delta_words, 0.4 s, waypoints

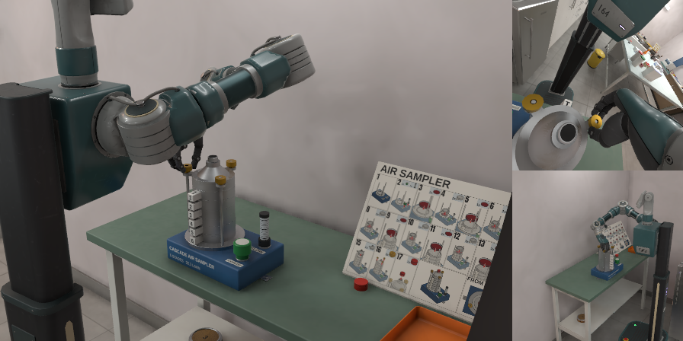R -179 513 1409, 0 100 0, -81 0 -58, 20, tips 15 29 124, 24 64 125, 6 65 125, -10 43 56, -22 42 51. Base. Camera 772, 0 35 94, 100 1 0

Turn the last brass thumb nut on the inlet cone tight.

R right 1 near 1 cw 48 close 15t502519494i499489497m500490496r500500500l500500500 B500500500
